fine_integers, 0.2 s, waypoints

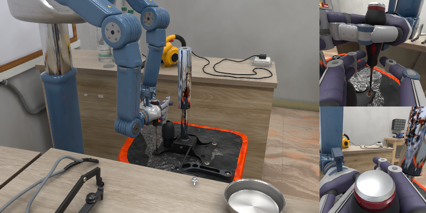R 445 -80 839, 24 97 2, 97 -24 6, 0, tips 0 33 130, 12 8 153, -12 10 155. L 425 -142 780, 48 -87 -10, -88 -48 -1, 29, tips 0 23 145, 12 -22 147, -12 -22 146. Camera 831 -1193 1364, -31 85 -42, 94 34 -2
44534,-8045,83906,-13463,-11286,-14366,0,0,3306,12985,1152,808,15328,-1152,1021,15533,42460,-14212,78031,16606,-9885,15044,2865,0,2340,14537,1152,-2250,14693,-1151,-2220,14648

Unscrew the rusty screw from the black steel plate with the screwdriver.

44571,-7924,83982,-13461,-11268,-14364,0,0,4106,12485,1152,1607,15428,-1151,1021,15433,42495,-14230,78263,16558,-9944,14981,2916,0,2316,14545,1152,-2285,14702,-1151,-2258,14658
